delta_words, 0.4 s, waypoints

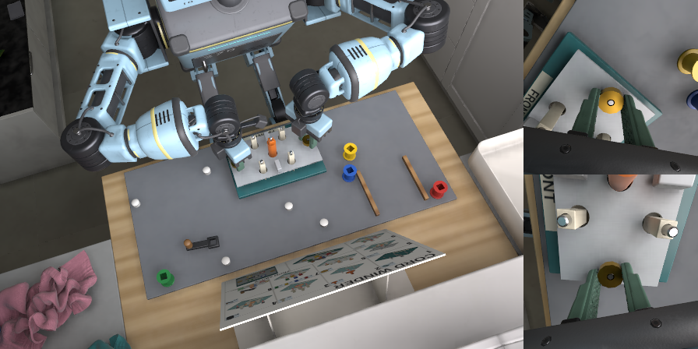R -146 1003 555, 1 100 1, 58 0 -81, 27. L 42 1004 613, 0 100 0, 72 0 -70, 27. Base. Camera 1062, -7 89 46, 100 8 0

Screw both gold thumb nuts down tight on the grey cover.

R right 0 tipaway 1 cw 52 close 27 L right 1 away 2 cw 52 close 27 B500500500
